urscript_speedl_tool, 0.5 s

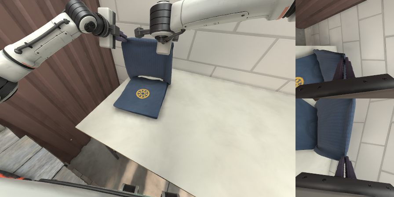R 101 153 530, 25 42 87, 12 -91 41, 5. L -126 154 597, 26 43 86, 12 -90 41, 7. Base. Head 8 46. Camera 484, 0 72 70, 100 0 0

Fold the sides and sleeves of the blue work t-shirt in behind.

speedl(in_tool([0.000, -0.109, -0.068, 0.09, 0.00, 0.01]), a=5) # right
rq_move(247) # right
speedl(in_tool([0.000, -0.110, -0.067, 0.09, 0.00, 0.00]), a=5) # left
rq_move(242) # left
set_base([0.000, 0.000, 0.000])
set_head([0.00, 0.00])
